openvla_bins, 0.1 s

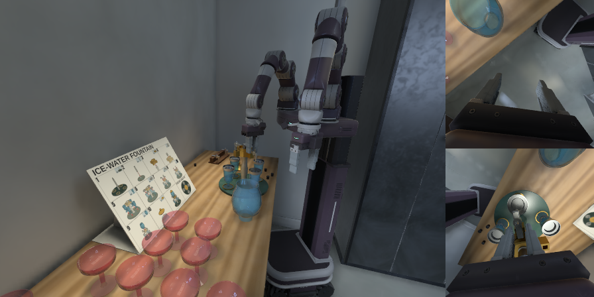R 137 7 948, -1 95 30, -88 14 -46, 26. L 274 64 685, -2 96 29, 89 -12 43, 73. Base. Camera 507, 1 -95 -30

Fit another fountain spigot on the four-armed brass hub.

128 128 128 128 128 128 93 128 128 128 128 128 128 198 128 128 128
